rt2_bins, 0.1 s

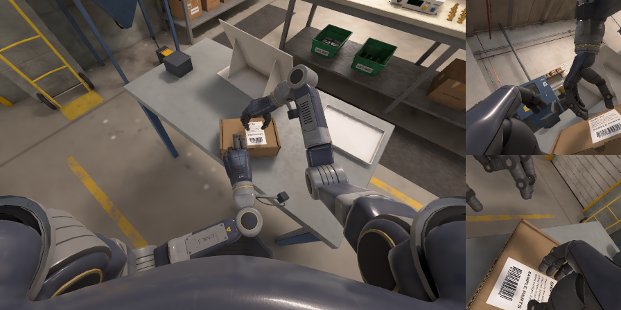R 533 -89 915, 0 0 -100, 4 100 0, 45, tips 15 17 124, 21 76 125, 4 78 126, -12 77 122, -27 79 109. L 402 -24 952, 80 7 -59, -58 -17 -80, 75, tips 15 -2 125, 23 -92 126, 6 -92 126, -10 -40 66, -22 -39 59. Base. Head 0 60. Camera 100 0 1454, 49 0 -87, 0 -100 0

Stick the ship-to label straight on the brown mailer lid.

0 120 127 127 128 128 128 136 128 128 128 128 128 128 128 128 128 128 128 128 128 128 128 124 144 133 128 128 128 48 128 128 128 128 128 128 128 128 128 128 128 128 128 128 128 128 128 128 128 128
